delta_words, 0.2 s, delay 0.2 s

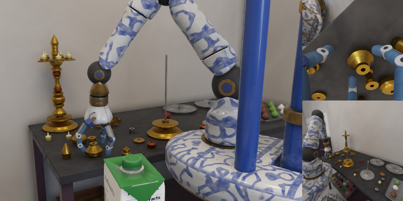R -176 403 999, -6 100 5, -77 -8 63, 80, tips 0 -48 146, 41 24 147, -41 24 147. Base. Camera 443, 0 24 97, 100 0 0

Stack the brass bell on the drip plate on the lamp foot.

R left 2 down 18 tipaway 0 close 17t500510500i491495500m509495500 B500500500
